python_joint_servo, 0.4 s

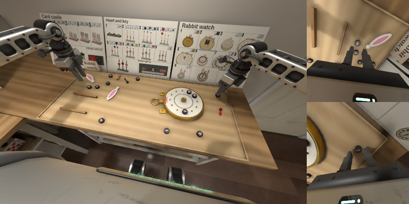R joints 75 42 -79 74 -101 87 -15, 533 -271 44, 0 0 -100, 72 -69 0, 35. L joints 78 67 -79 78 -95 89 108, 469 457 90, 0 0 -100, 99 14 0, 26. Torso joints 355. Base. Head 10 53. Camera 113 13 439, 59 10 -80, 17 -98 0
right.servo_j([1.301, 0.727, -1.377, 1.291, -1.764, 1.526, -0.260])
right.gripper.move(0.035)
left.servo_j([1.362, 1.172, -1.375, 1.362, -1.652, 1.555, 1.893])
left.gripper.move(0.026)
torso.move(0.355)
base.move(0.000, 0.000, 0.000)
head.move(0.175, 0.928)

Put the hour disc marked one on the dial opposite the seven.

right.servo_j([1.279, 0.715, -1.384, 1.264, -1.775, 1.497, -0.274])
